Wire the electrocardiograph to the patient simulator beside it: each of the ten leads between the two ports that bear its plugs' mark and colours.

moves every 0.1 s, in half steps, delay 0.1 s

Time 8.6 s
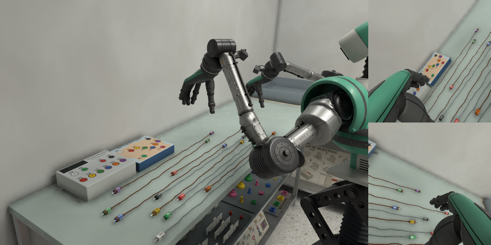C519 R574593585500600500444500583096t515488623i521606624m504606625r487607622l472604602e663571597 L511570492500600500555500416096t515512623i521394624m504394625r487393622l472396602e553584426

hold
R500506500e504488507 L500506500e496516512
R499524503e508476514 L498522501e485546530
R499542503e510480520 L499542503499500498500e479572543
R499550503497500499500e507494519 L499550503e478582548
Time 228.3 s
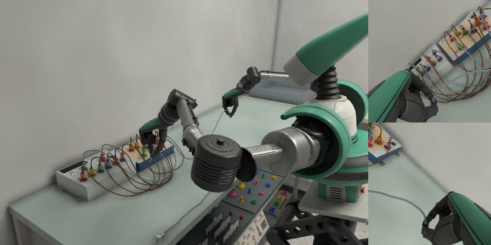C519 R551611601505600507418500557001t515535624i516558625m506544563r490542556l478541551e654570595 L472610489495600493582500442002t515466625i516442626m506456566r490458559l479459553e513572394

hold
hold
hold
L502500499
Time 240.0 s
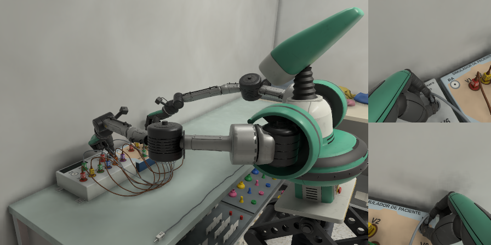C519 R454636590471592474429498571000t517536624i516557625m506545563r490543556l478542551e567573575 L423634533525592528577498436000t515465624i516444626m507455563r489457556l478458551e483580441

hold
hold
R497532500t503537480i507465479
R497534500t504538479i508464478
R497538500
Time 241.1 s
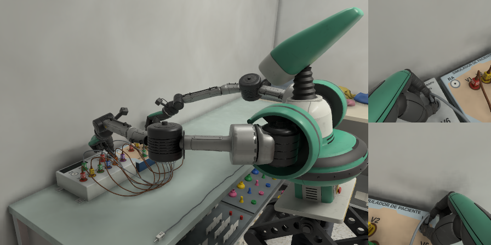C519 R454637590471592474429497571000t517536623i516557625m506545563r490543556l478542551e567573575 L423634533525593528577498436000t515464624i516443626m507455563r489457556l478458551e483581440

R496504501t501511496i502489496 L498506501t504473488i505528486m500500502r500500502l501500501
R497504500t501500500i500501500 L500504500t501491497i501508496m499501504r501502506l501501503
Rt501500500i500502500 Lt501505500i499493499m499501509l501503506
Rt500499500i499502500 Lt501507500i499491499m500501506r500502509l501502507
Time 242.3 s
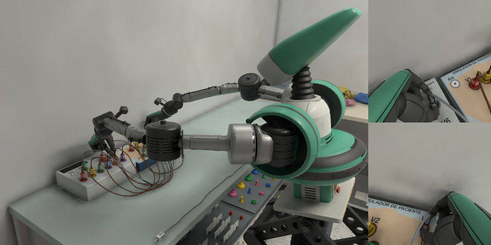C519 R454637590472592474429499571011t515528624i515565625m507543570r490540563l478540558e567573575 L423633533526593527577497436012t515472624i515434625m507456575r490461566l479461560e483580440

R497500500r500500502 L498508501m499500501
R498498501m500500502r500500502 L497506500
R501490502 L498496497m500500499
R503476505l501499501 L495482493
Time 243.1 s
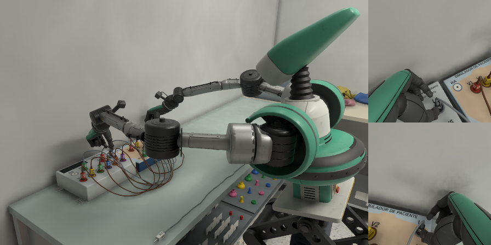C519 R457626592474593476429498570011t515528624i515565625m507543574r490540566l479539560e573564579 L421624531525593526577497436011t515472624i515435625m506456575r490459570l479461560e482574436

R610462528526496475500e574434533 L543462443472498522500e505446433
R623476529531494471500e583452535 L550478439467496526500r500500498e508450438
R628488530532494468500e587474537 L553490436465496527500e512456440
R628486530534494469500e585480531 L553488436463498528500r500501499
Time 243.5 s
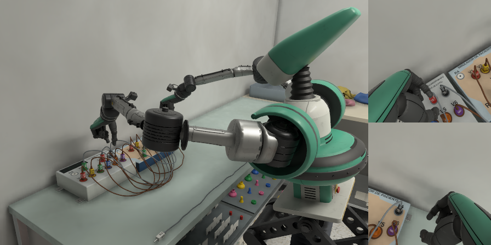C519 R480619599490599494427497568011t515528624i515565625m507543574r490540566l479539560e589553586 L429617518509599506579497438011t515472624i515435625m506456575r490459568l479461560e484563423

R630488529534494469500e585492528 L553490436463498528500r500501499
R630486529534494469500e586494523 L555490435463498528500
R631490531533494467500e583506520 L555492435462498526500
R631488531535494466500e583514518 L553490436462496526500
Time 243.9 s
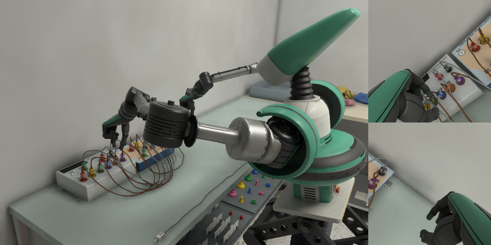C519 R507616606510598519423496564011t515528624i515565625m507543574r490540566l479539560e608552591 L440615504489598482580498440011t515472624i515435625m506456575r490460567l479461560e487558415

R631490531535494466500e587530517 L553492436463496528500
R630490529533494467500e588534512 L553494436463498528500
R625490530532496468500e588540507 L551494437462498526500
R617490528531496471500e583540501 L548494440466496524500
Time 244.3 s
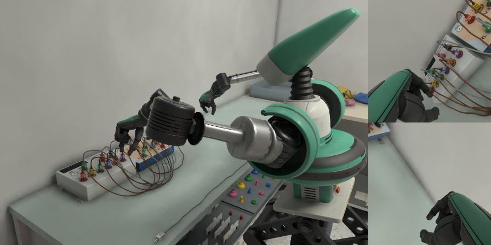C519 R534613614529586542420498560011t515528624i515565625m507543574r490540566l479539560e626559594 L450612490471586458581500442011t515472624i515435625m506456575r490460567l479461560e489554411

R591494522524496476500e567536498 L537496455474496518500
R561498514516498484500e542534497 L524498471482498513500
R527500508508500490500 L510500486489498505500
R509500503
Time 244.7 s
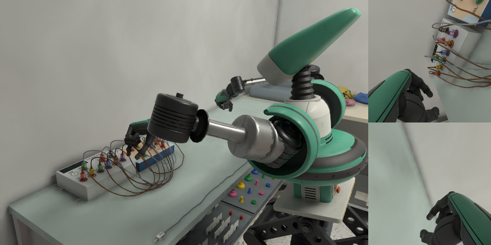C519 R551611618538574555419499558011t515528624i515565625m507543574r490540566l479539560e636566593 L456611481461574445582501443011t515472624i515435625m506456575r490460567l479461560e490553410

hold
hold
R500500500
B493503500
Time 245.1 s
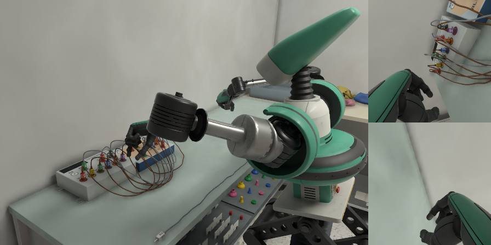C519 R552611618540573555419500558011t515528624i515565625m507543574r490540566l479539560e636565593 L456611480462574444583500444011t515472624i515435625m506456575r490460567l479461560e490553411

B482508500
B469514500
B458519499
B449523499
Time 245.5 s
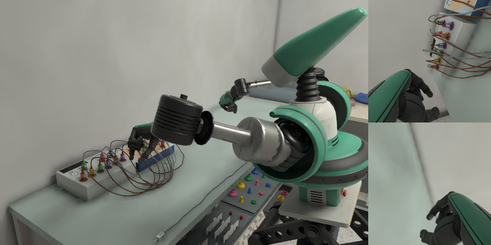C519 R557611609540574555419501558011t515528624i515565625m507543574r490540566l479539560e642565583 L462611471462573444583500444011t515472624i515435625m506456575r490460567l479461560e496553401

B444525499
B443525500
B445525499
B449523499
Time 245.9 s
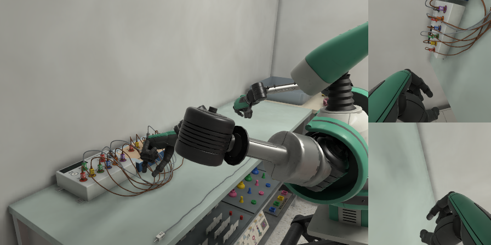C519 R571611586540573555419500558011t515528624i515565625m507543574r490540566l479539560e656565561 L476611448462574444583500444011t515472624i515435625m506456575r490460567l479461560e509553379

B456520499
B466515500
R498504504500500500500 B479509500
hold
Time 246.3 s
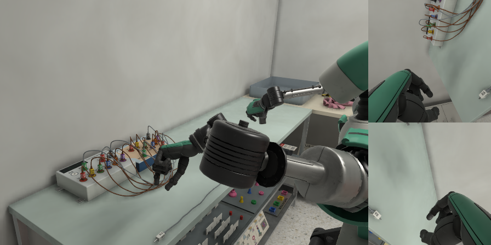C519 R580610571539573555419500558011t515528624i515565625m507543574r490540566l479539560e664565547 L484610434461574445582501443011t515472624i515435625m506456575r490460567l479461560e517553365

hold
R496504508
hold
hold
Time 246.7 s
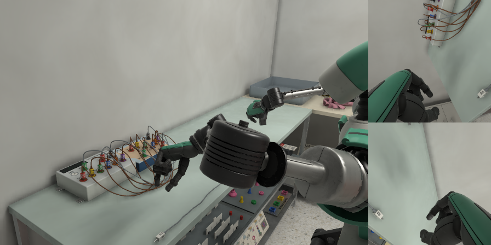C519 R579611573540573555419500558011t515528624i515565625m507543574r490540566l479539560e664565547 L483611436462573444583500443011t515472624i515435625m506456575r490460567l479461560e517553365

hold
hold
R500502503
hold
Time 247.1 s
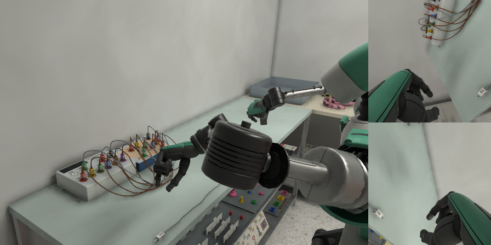C519 R580611573540573555419500558011t515528624i515565625m507543574r490540566l479539560e665565547 L484611435462574444583500443011t515472624i515435625m506456575r490460567l479461560e517553365

hold
R502502499 L502502499
R500516500503500498500 L500516500497500502500
R499538498507500495500 L498540501493500505500
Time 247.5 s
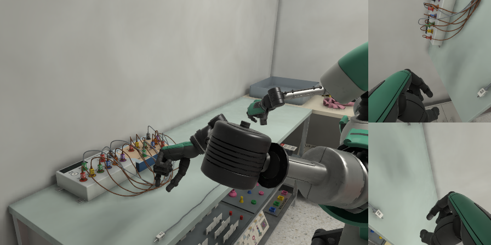C519 R580611573540573555419500558011t515528624i515565625m507543574r490540566l479539560e665565547 L484611435461573444583500444011t515472624i515435625m506456575r490460567l479461560e517553365

R497572500511500492500 L497576502489500508500
R497600500515498490500 L498606504485500510500e477528558
R496616501518498487500e450538513 L500622503482500513500e474536574
R497612500516498488500e446548511 L498616504482502513500e477560565
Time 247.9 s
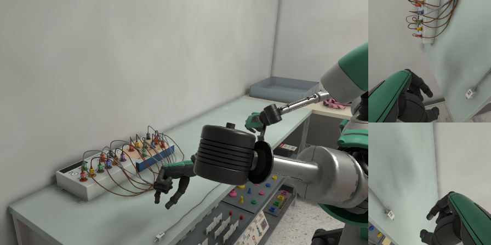C519 R579630573544564563418500558011t515528624i515565625m507543574r490540566l479539560e656570549 L483631435457564437583500444011t515472624i515435625m506456575r490460567l479461560e513558377

R499590498513500491500 L500592503487502509500
R499556498508498494500 L500558500492500506500
R500526497 L500526497
R502508499502500499500 L502508499
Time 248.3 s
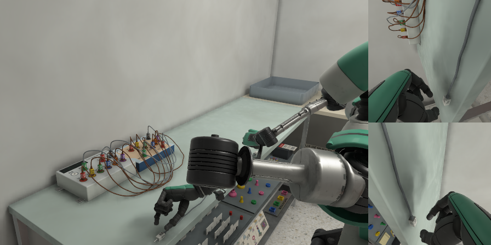C519 R579644573547558567418500557011t515528624i515565625m507543574r490540566l479539560e649575550 L483645435454557433582500443011t515472624i515435625m506456575r490460567l479461560e511567385

hold
R500498500
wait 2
L499498498
hold
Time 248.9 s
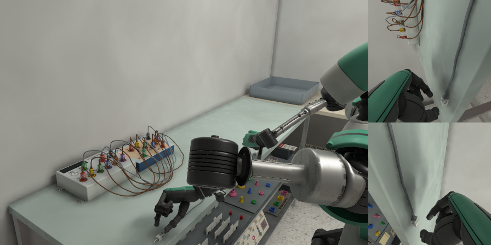C519 R579644573547557567418500558011t515528624i515565625m507543574r490540566l479539560e649575550 L483645435453558433582500443011t515472624i515435625m506456575r490460567l479461560e511567385

hold
L500498500
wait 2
R502510499500498500500 L502510499500502500500
R502520499 L500520497
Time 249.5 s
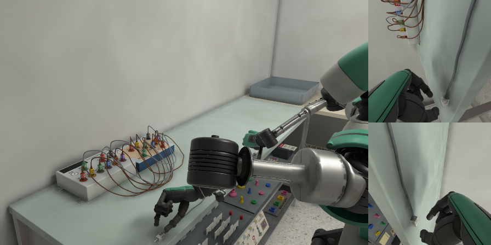C519 R579644573547557567418500557011t515528624i515565625m507543574r490540566l479539560e649576550 L483645435453558433582500443011t515472624i515435625m506456575r490460567l479461560e511568385

R502528499e497522500 L500528497500502500500
R499526498e500522500 L502526499e497522500
R500522500 L503522500e498526497
R500516500t500502500i500499500 L502516499t500498500i500502500e499526498
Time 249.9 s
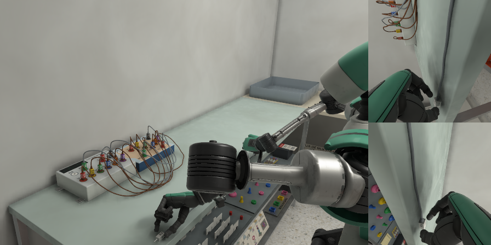C519 R579650573547557567418500557011t515528624i515565625m507543574r490540566l479539560e648579550 L483651435453558433581500442011t515472624i515435625m506456575r490460567l479461560e510572385

Rt500504500i501497500 L499508498t500495500i500504500
Li500504500
R502500499t499504500i500497500 Lt499496500i500504500
Rt500503500i500497500 Lt499496500i500504500
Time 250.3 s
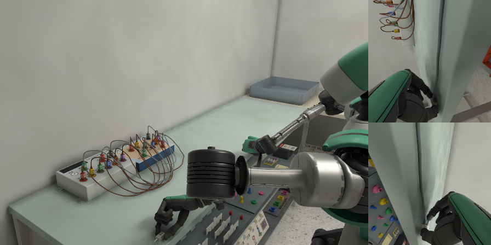C519 R579651572547557567418500557006t515532624i516563625m507543574r490540566l479539560e648580550 L483652435453558433581500442005t515467624i516439625m506456575r490460567l479461560e510573384

Rt500503500i500497500 Lt500496500i501504500
Rt500503500i500496500 Lt500496500i500505500
Rt500503500i500496500 Lt501497499i501504499m500500499r500500499
Rt500501500i500499500 L500500500t501493497i501508497m500500497r500500497l500500498
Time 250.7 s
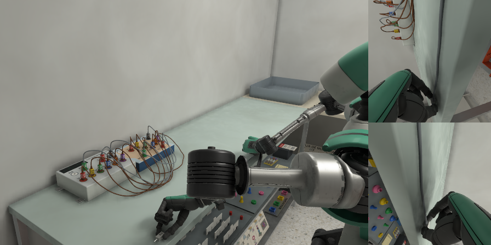C519 R579651572547557567418500557002t515534624i516560626m507543574r490540566l479539560e648580550 L483652435453558433581500442002t515466625i516441626m506456574r490460566l479461560e510573384

Rt501505498i501496498m500500499r500500499l500500499 Lt501489496i502511496l501500497
Rt501509497i502492497m500500497r500500497l500500497 Lm500500497r500500497
Rt501510496i502490496l501500497 Lt501488496m500500497r500500497l501499497
R500498500m500500497r500500497 Lm500500497r500500497
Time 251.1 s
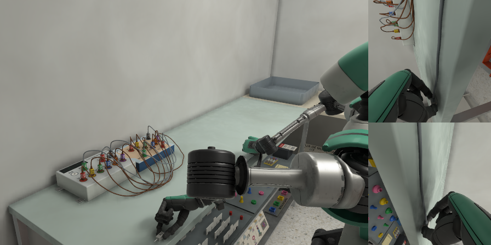C519 R579651572547557567418500557001t515536624i516559625m507543572r490540564l479539558e648580550 L483652435453558433581500442001t515465624i516442625m506456571r490460563l479461556e510573384

R499492498t501509497m500500497r500500497l501501497 L501492502m500500497r500500497l500500498
R498484497i501491497m500500497 L502484503t502489497i502511496m500500497r500500497l500500498
R494470492m500500497r500500497 L505468507
R491456487495500503500m500500497r500500497l500500498 L506454508503500498500m500500497r500499497l500499498
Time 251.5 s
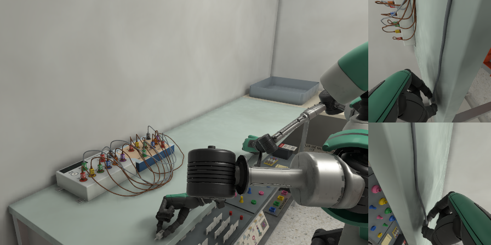C519 R579648572547557567418500557001t515535623i516559625m507544569r490540561l479540555e648579550 L483649435453558433581500442001t515465624i516442625m506456567r490460560l479460554e510572384

R478436479482500513500 L501436509516500488500
R468424471469500522500m500500497r500501497l500500498 L495424506531500478500m500500497r500499498l500499498e512464420
R460416464460500530500 L488414504543500470500e522466399
R458418461454500532500m500500497l500501498 L486414500547500467500
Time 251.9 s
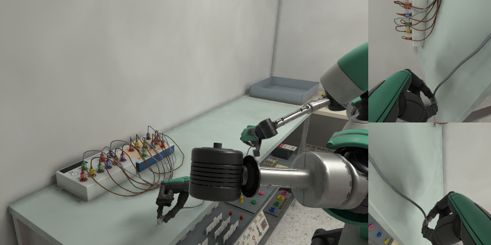C519 R572634566538575555418500557001t515535623i516559625m507544565r490541558l479540553e654574550 L483635438462575446582500442001t515465624i517442625m506456564r490459557l478459552e513566370

R456418462451500535500 L486416500549500465500m500499498r500499499l500499499
R457422464451502535500m500501498r500501499 L483418500547500467500
R458424468453502533500 L483420500546500468500
R462430470456500531500r499501499l500501499 L484426502544500469500r500498499
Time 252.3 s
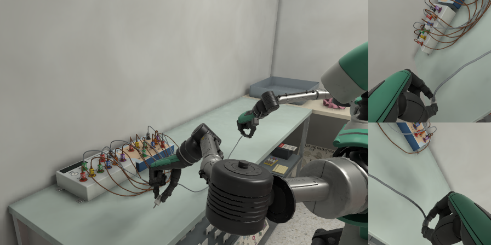C519 R563619557517595525418500557001t515535623i516559625m507544563r490541557l478541551e659571549 L480619439482595475582500442002t515465624i517442625m506455563r490458556l478458551e520566352

R471446476466500524500 L488444501534500476500
R481466484477500516500 L493464500523500484500
R491484494489500508500r500502500 L497484500
L497496500503498498500
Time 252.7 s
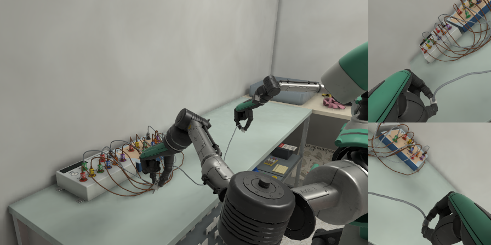C519 R558611553505600507418500557001t515535623i516559625m507545563r490542556l478542551e661570548 L479610440495600493582500442002t515465624i516442625m506455562r490457556l478458551e523567346

L500500500
hold
hold
hold
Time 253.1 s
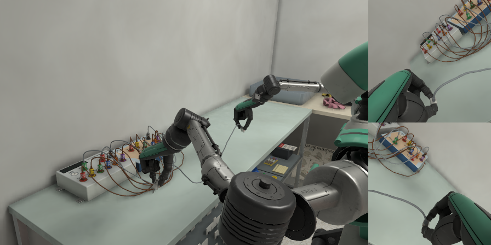C519 R558611553505600507418500557001t515535623i516559625m507545563r490544556l478542550e661570548 L479610440495600493582500443002t515465624i516442625m506455562r490457556l478458551e523567346

R502500499
hold
hold
R500500500 L502500499
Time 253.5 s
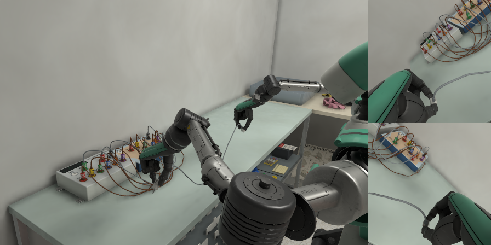C519 R558611553505600507418500557001t515535623i516559625m507545563r490544556l478542550e661570548 L479611440495600493582500443002t515465624i516442625m506455562r490457556l478458551e523567346

hold
L500500500
hold
B501500500
B505502500
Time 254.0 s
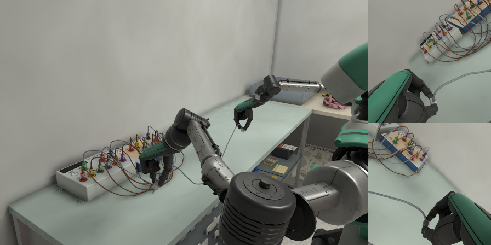C519 R558611553505600507418500557001t515535623i516559625m507545563r490544556l478542550e661570548 L479611440495600493582500443002t515465624i516442625m506455562r490457556l478458551e523567346

B511505500
B517509500
B523512500
B529514500
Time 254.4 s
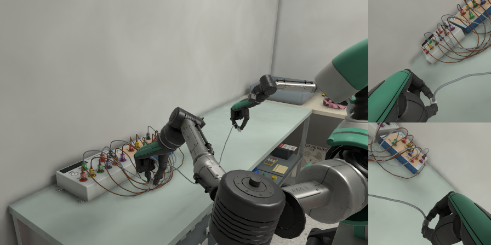C519 R551611554505600507418500557001t515535623i516559625m507545563r490544556l478542550e654570550 L473610441495600493582500443002t515465624i517442625m506455562r490457556l478458551e516567347

B534516500
Lt503489497 B537517500
B539519500
B540519500
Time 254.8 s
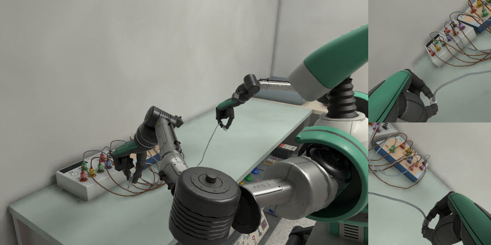C519 R537611556505600507418500557001t515535623i516559625m507545563r490544556l478542550e642570552 L458611444495600493582500443002t516465624i517442625m506455562r490457556l478458551e504567349

B540520501
B539519501
B537518500
B534516500
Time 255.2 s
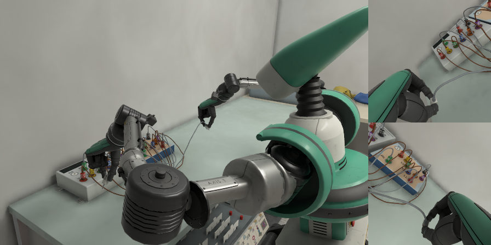C519 R517611559505600507418500557001t515535623i516559625m507545563r490544556l478542550e620570555 L438611446495600493582500443002t516465624i517442625m506455562r490457556l478458551e482567353

B530514500
B525512500
B519509500
B513506500
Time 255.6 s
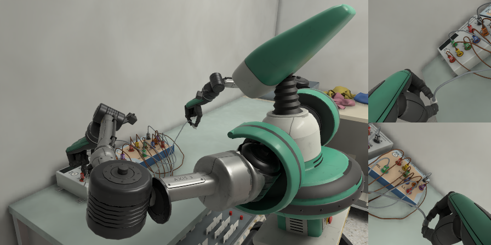C519 R505611561505600507418500557001t515535623i516559625m507545563r490544556l478542550e608570557 L426611449495600493582500443002t516465624i517442625m506455562r490457556l478458551e470567355

hold
hold
hold
hold
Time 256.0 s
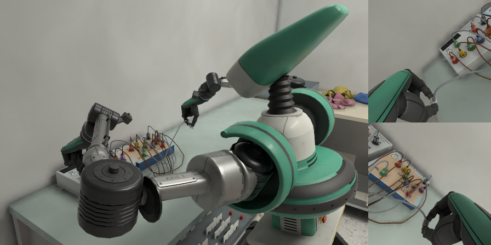C519 R504611562505600507418500557001t515535623i516559625m507545563r490544556l478542550e606570558 L425611449495600493582500443002t516465624i517442625m506455562r490457556l478458551e469567355

hold
hold
hold
Lt501488496
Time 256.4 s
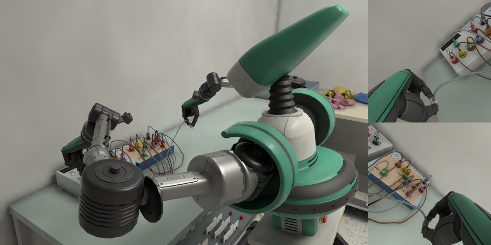C519 R503611562505600507418500557001t515535623i516559625m507545563r490544556l478542550e606570558 L425611449495600493582500443002t516465624i517442625m506455562r490457556l478458551e469567355

hold
hold
hold
hold
Re502500499 Le498514501
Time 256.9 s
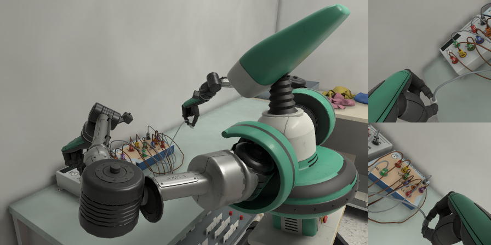C519 R504611562505600507418500557001t515535623i516559625m507545563r490544556l478542550e606570558 L425611449495600493582500443002t516465624i516442625m506455562r490457556l478458551e469567355

Le497528502
Le497530500
Le497528502
Le497528502
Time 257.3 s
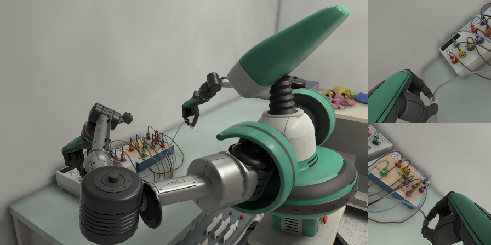C519 R504611562505600507418500557001t515535623i516559625m507545563r490544556l478542550e606570558 L425611449495600493582500443002t516465624i516442625m506455562r490457556l478458551e468572355

Le497530502
Le496530505
Le498530504
Le497532507
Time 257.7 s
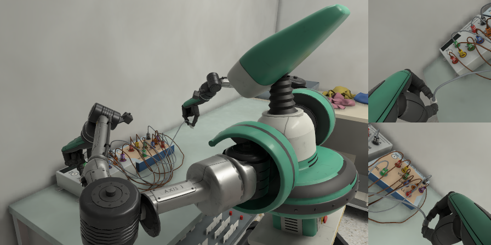C519 R504611562505600507418500557001t515535623i516559625m507545563r490544556l478542550e606570558 L425611449495600493582500443002t516465624i516442625m506455562r490457556l478458551e467579356

Le497532507
L502500499e497536510
Le498538511
L500500500e499540513
